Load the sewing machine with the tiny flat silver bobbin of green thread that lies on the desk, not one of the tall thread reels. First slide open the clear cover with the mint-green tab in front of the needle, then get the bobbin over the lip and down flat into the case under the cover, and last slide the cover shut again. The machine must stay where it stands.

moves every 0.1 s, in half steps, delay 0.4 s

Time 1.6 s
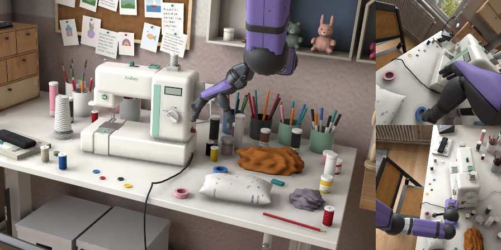C520 R526624598500600500407500537093t515490622i521603619m504605623r487605619l472601598e549557524

hold
Rm500499500
Ri498500500m500485501r500493502l500498501
Ri496500500m500461494r500464501l501481507
Ri495500500m501442477r501442485l504457503
Rm502448465r503438464l509439482
Rm502469470r504460461l509450468
Ri499500500m501488483r503482471l507473470
Rm501496493r501495487l503492483
Rt500501500r500498494
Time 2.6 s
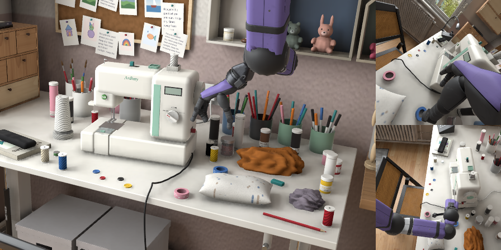C520 R526624598500600500407500537071t515490622i517603619m505549605r488549608l475560603e549557524

R496502495500504500500t500509500i499492502l501499497
R490506488500508500500t500512500i499489503r500500498
R480510472499518502500t500511500
R472514460497528505500t500511500i500492502
R466514445498536507500t500512500i500490502
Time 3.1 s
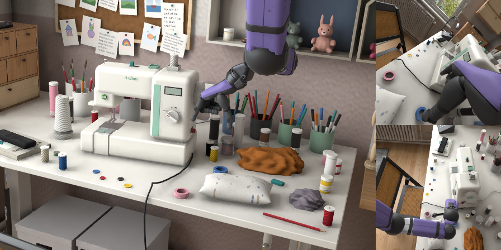C520 R526624597500600500408500538062t515492622i516602619m506536587r491531579l481532572e549557523

R463510442498538507500t500510500i500489501
R462504438498538507500t500507500i500488501
R462500436498538509500t500505500i500488500
R464498431496538509500t500504500i500494500
R466494430496538509500t500505500i500497500
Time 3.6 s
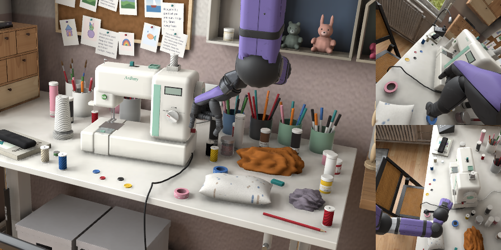C520 R519627587496600498420498559035t515511622i515585623m506536587r491531578l481532571e541561504

R466490430497538511500t500506500i500496500
R468488428497536511500t500508500
R476488436496532509500t500503499i500492499r500500499l501500499
R483490447496526509500t502520494i503475495m500499497r500499496l501500497
R489494461498518507500t500504499i500496500m499500500r500500499l501500500
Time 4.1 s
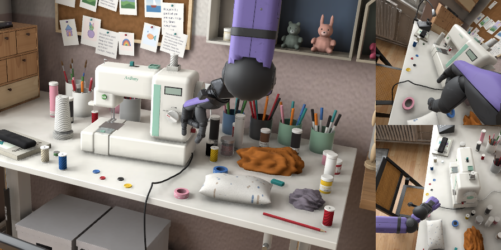C520 R509626570487599497444495583022t515518622i515575623m507536587r491531578l481532571e534558475

R493496475499512504500t501516496i502487497m500499498r500499498l501500499
R497496488501508502500t499492503i498514502m500501502r500500502l500501502
hold
R500500500500500500500
Rl501500501
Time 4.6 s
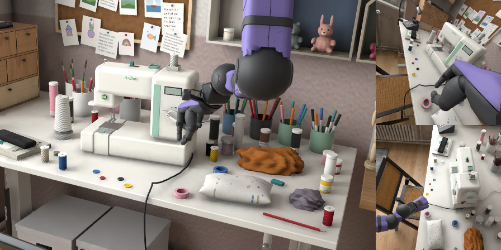C520 R505623558480598498463494593001t516531620i516560622m506536585r491531577l482532569e538552458

R500500500
Ri500501500
B503500496
B507500489
B513500480
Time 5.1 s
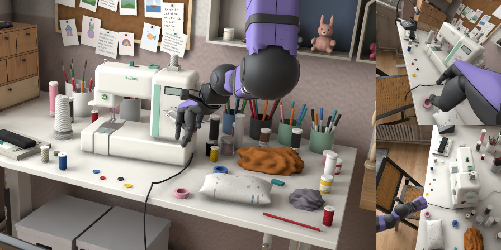C520 R504623557479598498464494593014t515524622i515570623m506537587r491531578l482532571e539552457

B519500471
B525501463
B530502456
B535503450
B541504443
B546507436
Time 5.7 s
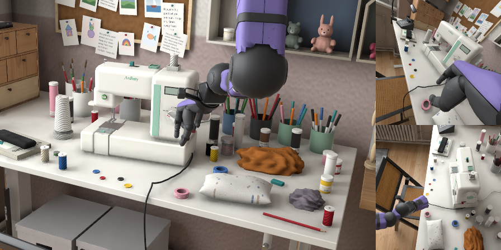C520 R503623561479598500470494595015t515524622i515571623m506537587r491531578l482532571e529552459

B551510431
B555513426
B559517422
B562522417
B564527414
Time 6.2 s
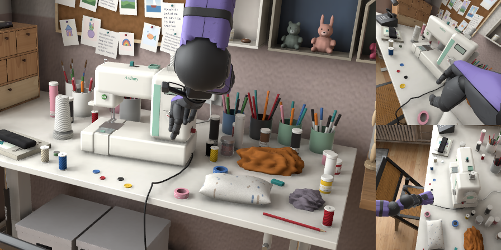C520 R497623573479598504489494599015t515524622i515571623m506537587r491531578l482532571e501552469

B565532412
B565537411
B563541411
B560545411
B556548411
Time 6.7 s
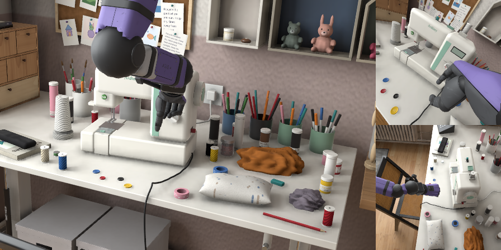C520 R486623588481598509517494598015t515524622i515571623m506537587r491531578l482532571e459552486

B552551413
B547552415
B542551419
B536550422
B530549427
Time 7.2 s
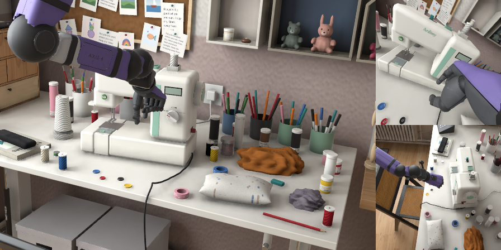C520 R472623598485598515547494588015t515524622i515571623m506537587r491531578l482532571e414552509

B525546432
B520542438
B516537444
B513533451
B510528458
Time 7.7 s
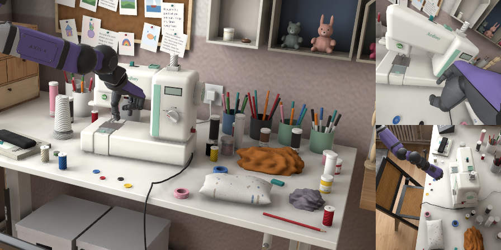C520 R459623601490598518569494572015t515524622i515571623m506537587r491531578l482532571e380552530

B506523466
B504517473
B503512482
B502506490
hold
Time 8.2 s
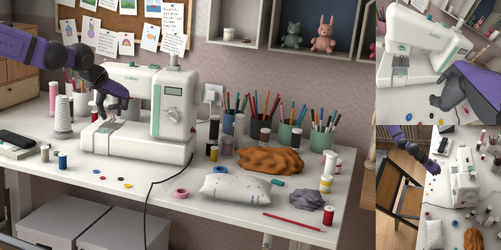C520 R451623600493598520581494558015t515524622i515571623m506537587r491531578l482532571e361552542

hold
hold
hold
R498502507501504502500
R494506516501508504500
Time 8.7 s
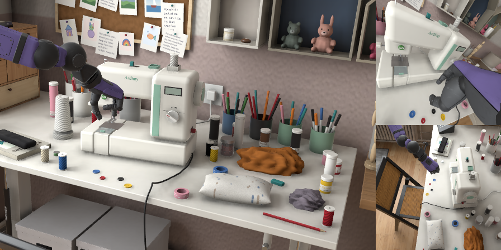C520 R449623599494598520584494554015t515524622i515571623m506537587r491531578l482532571e358552545

R488510524502514506500
R486512531502518508500
R482514534503520510500
R483514536505520509500
R481516536504520507500
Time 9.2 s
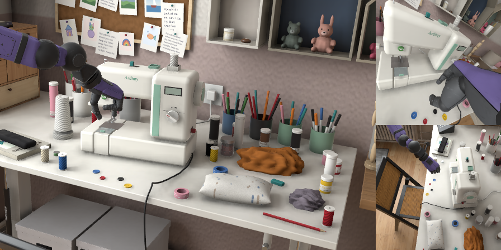C520 R448624602493598521587496550015t515524622i515571623m506537587r491531578l482532571e361552537

R480516539504522507500
R477516544503524510500
R474518547503528510500
R472520547505530509500
R468520548505530509500
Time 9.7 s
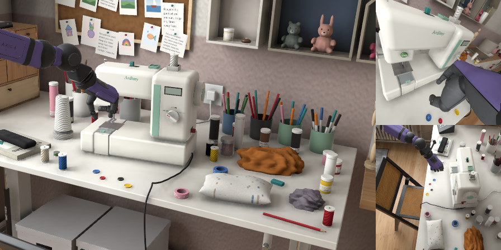C520 R444628611490596526594501534015t515524622i515571623m506537587r491531578l482532571e378554522

R470516542505526509500
R472510535504522507500
R481508520501516504500
R487506514501510502500
R495504505
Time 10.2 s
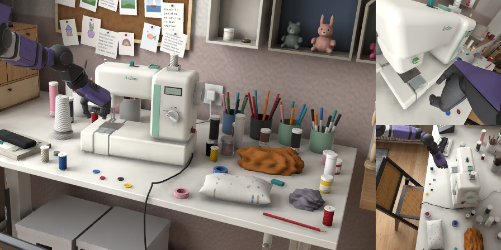C520 R437632623489594532599508510015t515524622i515571623m506537587r491531578l482532571e397558529

hold
hold
R502506508
R503516520
R508530535
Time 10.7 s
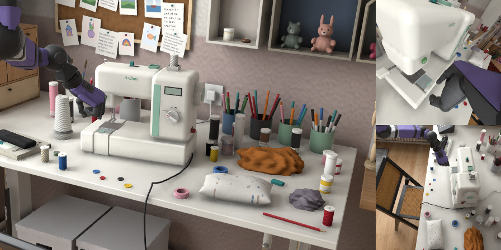C520 R434634626490593534599510501015t515524622i515571623m506537587r491531578l482532571e399559534

R510542543
R509546539
R506542528
R504532513
R502520508
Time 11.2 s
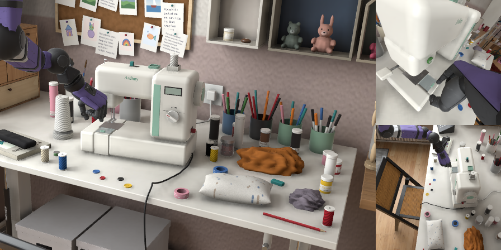C520 R435639632490593534599510501015t515524622i515571623m506537587r491531578l482532571e398560541

R501510502
hold
hold
R498502492501498502500
R497504482
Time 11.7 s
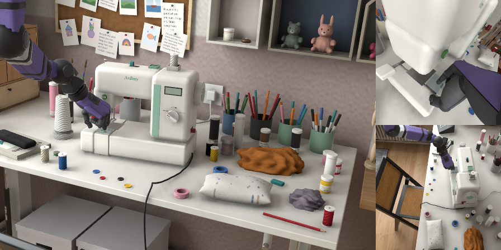C520 R436646636490593534599510501015t515524622i515571623m506537587r491531578l482532571e398561547

R494504464500498500500
R492504455
R490504449
R490504455i500502501
R492502465
R496502478
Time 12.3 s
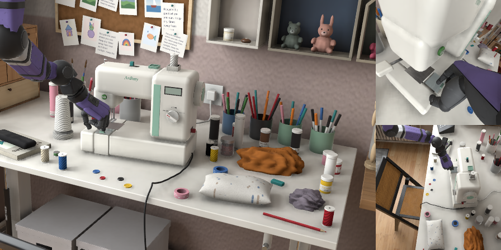C520 R435647632489593534599510503014t515524622i515570623m506537587r491531578l482532571e398560541

R499504488i499503500
hold
R499504496i499502500
hold
Ri499502500
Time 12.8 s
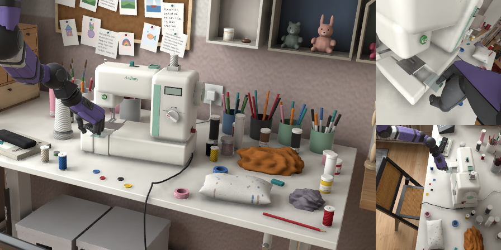C520 R434646624490593534599510503015t515524622i516571623m506537587r491531578l482532571e398559534

R499496498
R498484501498498501500
R489478505498494499500
R475478507495488497500i500499500
R455490504492480494500
R438502502489470491500
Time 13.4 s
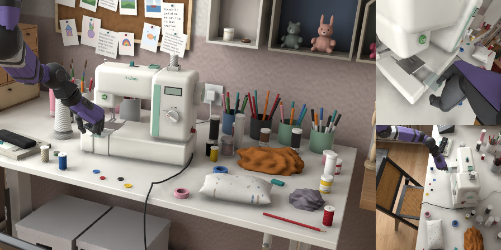C520 R433645624489593534599510503016t515524622i515572623m506537587r491531578l482532571e398559534

R426520502489464489500
R422530503489462489500
R422540503487464489500
R428548501487466491500
R437552503490472492500
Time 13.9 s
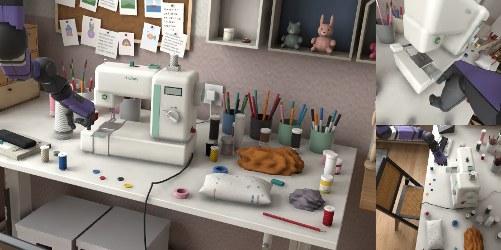C520 R422644625489596525597505523015t515524622i515571623m506537587r491531578l482532571e404559534

R452550501492478494500
R467540501495484497500
R485530498498492499500
R496518499
hold
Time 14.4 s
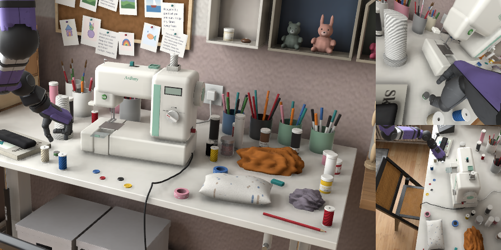C520 R405656625493599513588500548015t515524622i515571623m506537587r491531578l482532571e405560543

hold
R500500500
R500500500500498500500
hold
hold
R507504502
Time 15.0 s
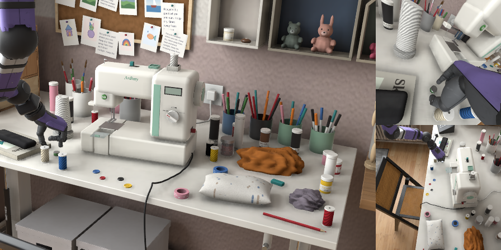C520 R403660625493599512586500551015t515524622i515571623m506537587r491531578l482532571e404561546

R514510505
R514518506
R509524504t500505500i501492499
R505522503t500506500i501491499
R502518499i501493499
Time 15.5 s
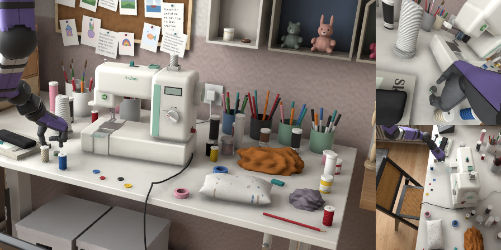C520 R404661625493599512586500551015t515524622i515571623m506537587r491531578l482532571e403561546

Rt500505500i500499500
Rt500505500
R500500500t500502499i500503500r500500499
Rt500506497i500497499m500499497r500499497l501500498
Rt500503498i500497499m500498496r500499496l501499496
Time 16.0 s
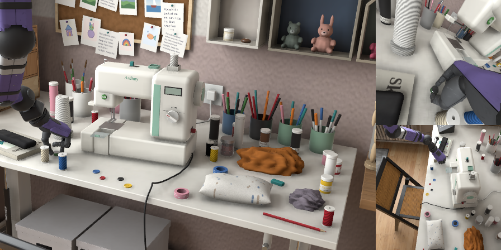C520 R405666626493599512586500551006t515530622i516564622m506537587r491531578l482532571e401561548

Ri500498500m500498496r500499496
Rm500498496r500499496l501499496
R500494500m500499496r500499496l501500497
R502484499500502500500i500497500m500499496
R510466499502504499500r500500497
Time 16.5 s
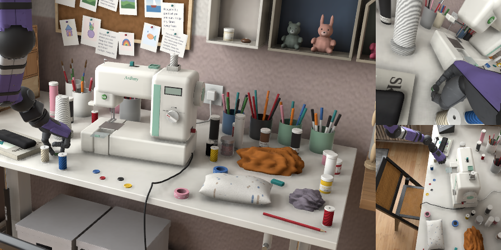C520 R405666626493599512586500551003t515533621i515565622m506535584r492530575l482531567e401561548

R522448498504508501500
R539432498507516502500t500503500i500496500r500500498
R555424497509522504500t500504500m500500499r500500498
R567426502512528505500t501505499i501495499l501500500
R578436505514530505500t501507498i501494499m500500498r500500497l501500499
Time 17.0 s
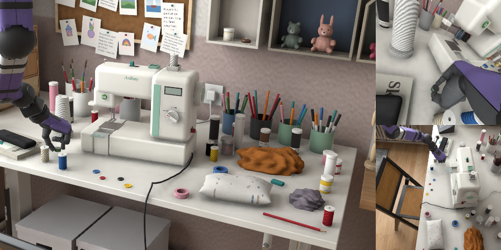C520 R407659626493599514587499549002t515533621i515565623m506534579r492529572l483531564e403561544

R582452519516532504500t501508498i501493499m500500497r500500497l501500498
R585472528515532502500i501493499m500499497r500500496l501500498
R578490534513530503500m500499497r500500496l501500498
R570502535513526503500m500499497
R554512531509518502500r500500497l501500499
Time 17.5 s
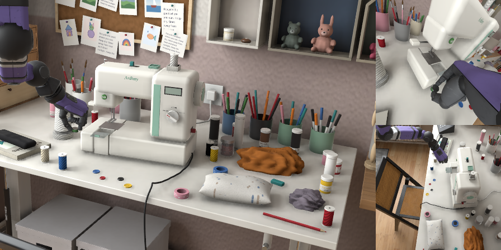C520 R424643627493597525596500527001t515533622i516565623m506534577r492529570l483531562e403559535

R539520529506512500500
R525522524
R513518515502504499500
R506512507
R501504504
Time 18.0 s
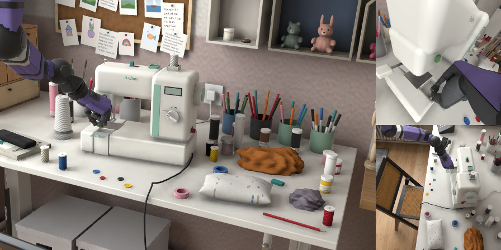C520 R440643636497594535600500508000t515533622i516564622m507533573r492529567l483531559e398561544

hold
hold
hold
R500504500
R500508500
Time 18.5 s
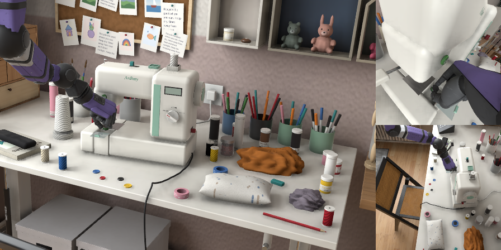C520 R442646638498593536600500506000t515533622i516564622m507533573r492529567l483531559e398561548

R500510500
R502510499
R502512499
R500512500
R498512501
R501510502
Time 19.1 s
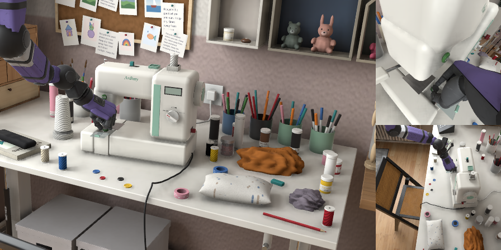C520 R442648638498593536600500506000t515533622i516564622m507533573r492529567l483531559e398561549

R501508502
R500506500
R499506498
hold
hold
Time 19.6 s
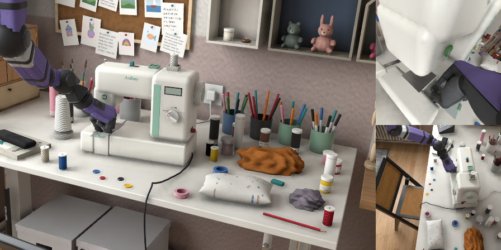C520 R443650638498593536600500506000t515533622i516564622m507533573r492529567l483531559e398561551

hold
hold
Rt501506498i500496499
Rt500502500i500499500r500500499
Rt500499500i500501500r500500501
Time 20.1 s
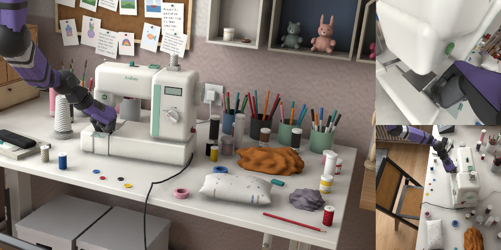C520 R442651638498593536600500506000t515533622i516563622m507533573r492529567l483531559e398561551

Rt500498500i500502500r499500500
Rt500496500i500503501r500500499
Rt500495500i500505500r500500499
Rt500492500i500507500m500500505r500500503l500500505
Rt499491500i499508500m500500507r499501505l499501505
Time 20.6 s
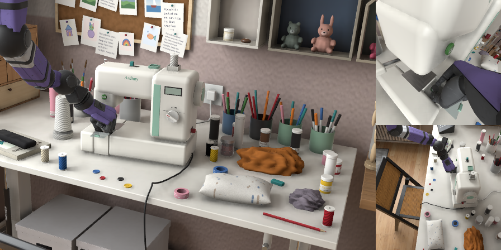C520 R442651638498593536600500506002t515532622i516565623m507533573r493529567l483531559e398561551

Rt500489501i499509500m500503510r499501506l500500505
Rt499488501i498510500r499502505l500500505
Rt499487502i498511500m500503506r500501503l500500505
Rt499486502i498512500m500502504r500501503l500500504
Rt499485503i498513500r500500502
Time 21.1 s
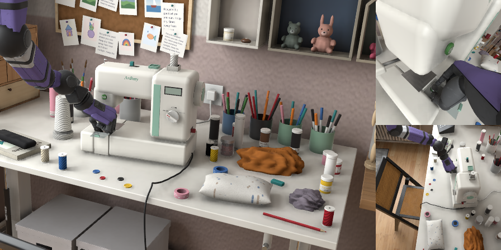C520 R442651638498593536600500506003t515531620i516565623m507533580r492530572l482531564e398561551

Rt500484503i499514500r499500502l500501502
Rt500483503i499516500l500501502
Rt500482503i498517499r500500501
Rt500481503i498518499l500501502
Rt500479504i498519500
R498496501t500477503i497522500
R498486499t500476503i497523501
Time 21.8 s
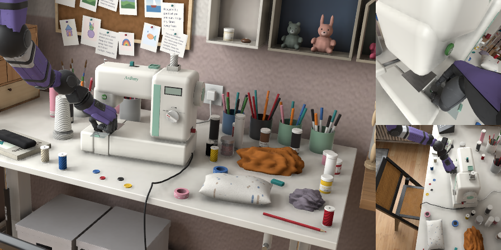C520 R443651638498593536600500506005t515531620i516565622m507536586r491531578l482532570e398561551

R496474493t501475502i497524500
R496462485500500500500t501489502i499513502
R484468465499502504500t501505499i501497501m500499498r500500498l501500499
R475476447498504509500t501518497i502483500m500498496r500499496l502499496
R464486431497504511500t500499499i500496500m500500501r500500499l501500500
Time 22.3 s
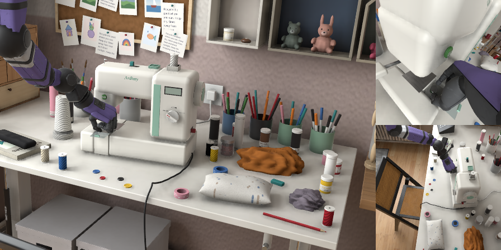C520 R442648638498593536600500507018t515523622i515574622m507537586r492531578l482532571e398561549

R466492429497502511500t499500500i500498500r500500501l500501502
R469500440498502509500t500499500i500499500m500501502r500500501l500501502
R478512456500502506500t500496500i500499500m500501501r500500501l500501502
R485520475499502504500t500499500l500500501
R493520490t500504500i500496500m500499499r500500498l500500499
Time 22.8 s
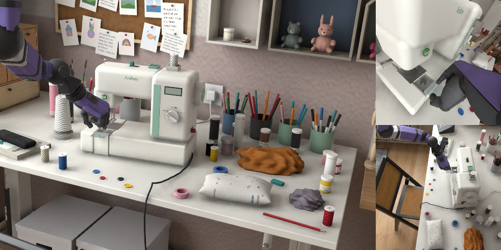C520 R435642624492594534600507504018t515522622i515573623m507536586r492531577l482532569e398559534

R497516497t500503500i499500500m499500500r500500499l500500501
R500508500t500504500i500498500m500500499l501500500
Rt500499500i500502500m500500501l500500501
hold
Rt500499500
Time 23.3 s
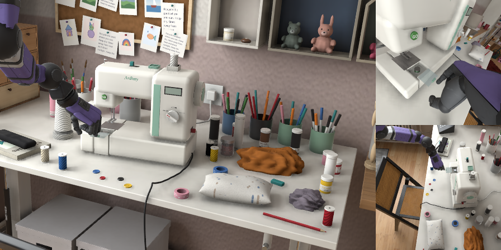C520 R432646618489594534599510503013t515525622i515569623m507536586r492531578l482532570e400558529

R501500502
R502500508
R505500517
R509500531
R509500541
R510500545
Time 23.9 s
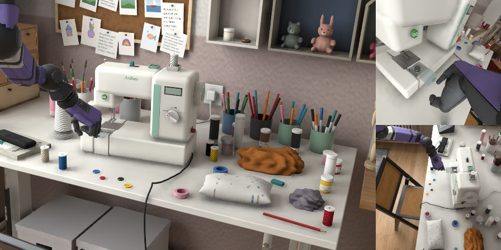C520 R432646618489594534599510503015t515524622i515571623m507536587r492531578l481532570e399558530

R509500539
R506500529
R503500520
R504500513
R503500510
